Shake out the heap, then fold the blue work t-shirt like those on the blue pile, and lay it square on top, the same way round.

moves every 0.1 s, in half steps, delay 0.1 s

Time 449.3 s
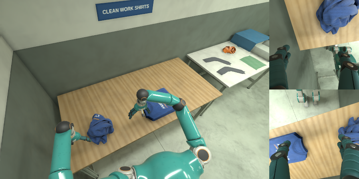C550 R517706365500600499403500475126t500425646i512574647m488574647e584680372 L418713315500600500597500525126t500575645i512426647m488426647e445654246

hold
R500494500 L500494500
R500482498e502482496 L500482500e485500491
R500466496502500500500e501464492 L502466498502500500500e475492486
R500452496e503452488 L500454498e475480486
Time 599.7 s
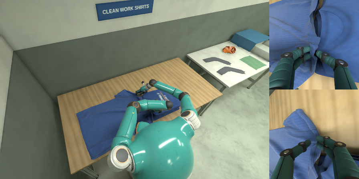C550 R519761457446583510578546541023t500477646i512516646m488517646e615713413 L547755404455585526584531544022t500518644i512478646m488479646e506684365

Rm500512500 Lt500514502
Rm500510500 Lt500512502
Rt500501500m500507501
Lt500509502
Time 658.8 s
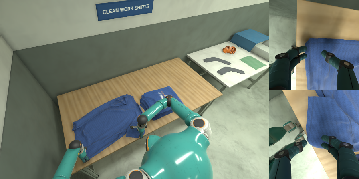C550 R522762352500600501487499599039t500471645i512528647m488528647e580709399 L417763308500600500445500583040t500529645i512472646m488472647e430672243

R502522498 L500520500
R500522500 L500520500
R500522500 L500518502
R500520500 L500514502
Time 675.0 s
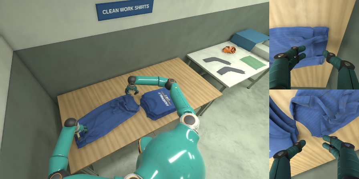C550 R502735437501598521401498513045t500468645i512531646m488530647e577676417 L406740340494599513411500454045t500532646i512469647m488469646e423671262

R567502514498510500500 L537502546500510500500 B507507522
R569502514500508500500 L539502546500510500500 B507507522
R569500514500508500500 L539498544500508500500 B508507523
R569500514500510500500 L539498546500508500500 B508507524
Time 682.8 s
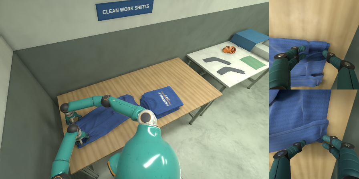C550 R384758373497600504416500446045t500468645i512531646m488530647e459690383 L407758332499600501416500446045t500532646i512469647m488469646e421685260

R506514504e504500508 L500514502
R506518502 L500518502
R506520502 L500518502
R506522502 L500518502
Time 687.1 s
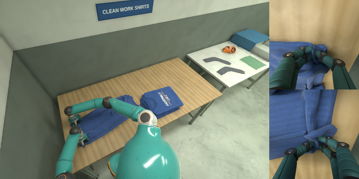C550 R386769374497600504416499446002t500493644i512516644m488509647e460695383 L407768333499600502416500446002t500510644i512489645m488493646e423691262

hold
hold
hold
R502502502 L500500500
R502496504500500500500 L502494500498500502500
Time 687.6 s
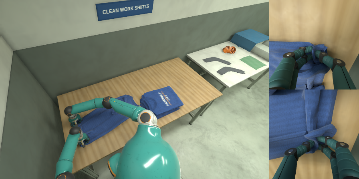C550 R386769374497600504416500446002t500493644i512516644m488509647e460695383 L407768333499600501416500446002t500510644i512490645m488493646e423691262

R502486504 L504486504
R504476506498500502500t500525485m500476488 L506476506498500502500
R506470508498500504500 L509468509498500502500
R509470509498500504500i500487495 L511468509498500504500
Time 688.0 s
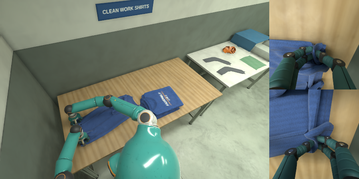C550 R386764375495600503416498447001t500494644i512515644m488509647e462693387 L408763334497600500416498446001t500510644i512490645m488493646e423687263

R509472509496498502500 L513468511498498504500
R507474510496498502500 L511468511498498506500
R507474510496498504500 L513470513498498506500
R509472509496498504500 L515470515496498506500
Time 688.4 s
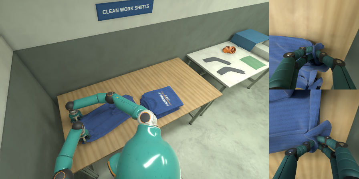C550 R388758377492600501416494445001t500494644i512515644m488509647e465690392 L411756337493600499416493446001t500510644i512490645m488493646e423682265

R509474513496498504500 L515470517498498506500
R509474513496498504500e520482525 L515470517498498506500
R509476513496498504500e520482525 L515472517498498506500
R509476515496498504500e521486523 L517472519498498506500
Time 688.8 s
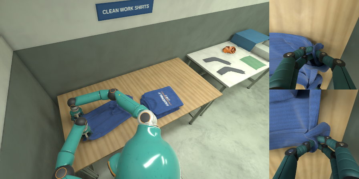C550 R390752380488599498418489444001t500494644i512515644m488509647e469686398 L414749340488599498418489444001t500510644i512490645m488493646e425678269

R511476515496498504500 L517472519498498506500
R511478515496498504500 L517472521498498504500
R511484515496498504500 L517476521498498504500
R509484513496498504500 L513480517498498504500
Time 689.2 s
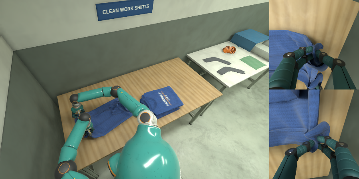C550 R392747383485599495419485444001t500494644i512515644m488509647e474684402 L418743345484599496419485443001t500510644i512490645m488493646e428674274

R505488512 L511486513498498504500
R502492508498498502500 L507492510
L504496504500500502500
L502498502
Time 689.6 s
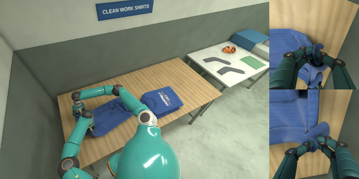C550 R393745385483598494420482443001t500494644i512515644m488509647e476683404 L420740347482598496420483443001t500510644i512490645m488493646e430673276

hold
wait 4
B499499500
B496496500
B491491500
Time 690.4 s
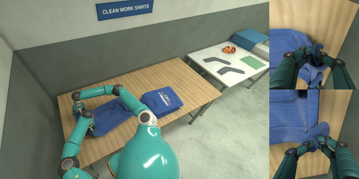C550 R393745385483598494420483443001t500494644i512515644m488509647e477684404 L420740347482598496420483443001t500510644i512490645m488493646e431672277

B486485500
B481480500
B476476500
B472472500
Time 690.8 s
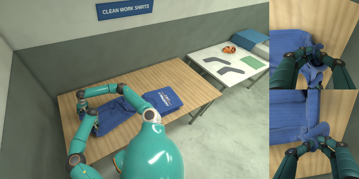C550 R403745391483598494420483443001t500494644i512515644m488509647e487683410 L430740353482598496420483443001t500510644i512490645m488493646e441672282

B470469500
B468467501
B466465501
B464464500
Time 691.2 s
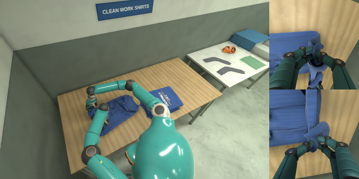C550 R420745401483598494420482443001t500494644i512515644m488509647e504684420 L447740363482598496420483443001t500510644i512490645m488493646e458672292

B464463500
B465464500
B467465500
B469468500
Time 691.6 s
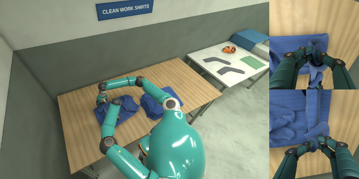C550 R440745412483598494420482443001t500494644i512515644m488509647e523684431 L467740374482598496420482443001t500510644i512490645m488493646e477672303

B471470501
B474474500
B478478500
B482482500
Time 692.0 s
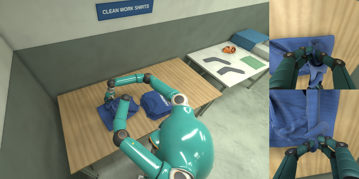C550 R454745420483598494420482443001t500494644i512515644m488509647e537684439 L481740382481598496420482443001t500510644i512490645m488493646e491672311

B487487500
B493492500
hold
hold
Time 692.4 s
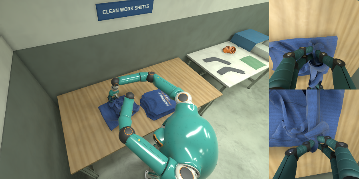C550 R459745423483598494420482443001t500494644i512515644m488509647e542684442 L486740385481598496420482443001t500510644i512490645m488493646e496672314

hold
hold
hold
hold
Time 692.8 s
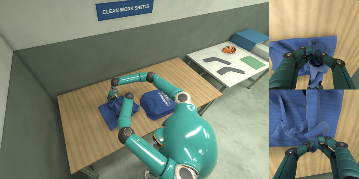C550 R458745423483598494420482443001t500494644i512515644m488509647e541684442 L485740385482598496420482443001t500510644i512490645m488493646e496672314

hold
hold
R502502504 L502502504500500502500
R506504506498500502500 L506506508500500504500
R509506509496498506500 L511510511501500508500
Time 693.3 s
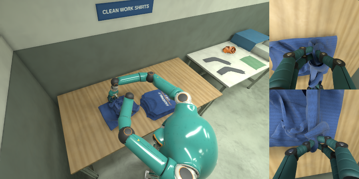C550 R458745423483598494420482443001t500494644i512515644m488509647e542684443 L486741385481598496420482443001t500510644i512490645m488493646e497673315

R511508513495498508500 L513512515501500510500
R513512517493498508500 L517516519503500512500
R515514519493498508500 L517520521503500512500
R515514519493498508500 L517522521501500514500
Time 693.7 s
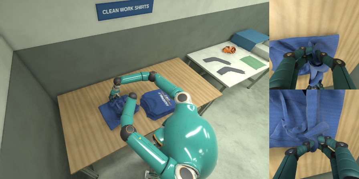C550 R461747426477597489422475442001t500494644i512515644m488509647e549686447 L488744389473596497422476443001t500510644i512490645m488493646e500674319

R515516517493498508500 L517522519501500514500
R513518517493498510500 L519524519501500514500
R513516517495498510500 L517524517501500512500
R513516517495498508500 L517524517501500510500
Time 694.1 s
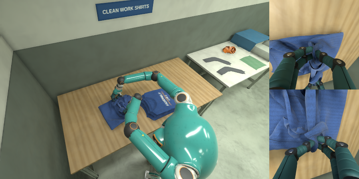C550 R464751430470594484425466443001t500494644i512515644m488510647e556688451 L492749393464593497424469442001t500510644i512490644m488494646e505676324

R513516515493498508500 L515524517499500510500
R513520513493498508500 L517526517497500510500
R513520515495498508500 L517526517497500510500
R513520515493498508500 L517526515499500510500
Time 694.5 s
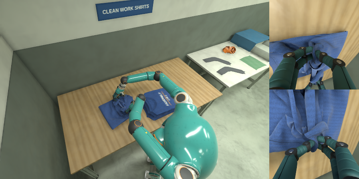C550 R467755433465591479428459444001t500494644i512515644m488510647e562690453 L495754397457590496427462443001t500510644i512490644m488494646e512680330

R513520513493498508500 L515526515499500510500
R511520513494498506500 L513524513499500508500
R509516511496498506500 L513520511498500506500
R506514508496498504500m500475487 L508516507498500506500
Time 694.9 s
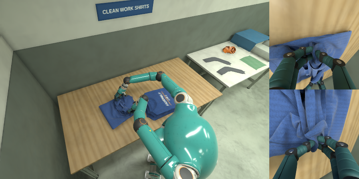C550 R469759436460588474432452445001t500494644i512515644m488510647e566693454 L498760400451587494430457443001t500510644i512490644m488494646e519684334

R504510504 L506512506
R502506502498500502500 L502506502500500502500
hold
hold
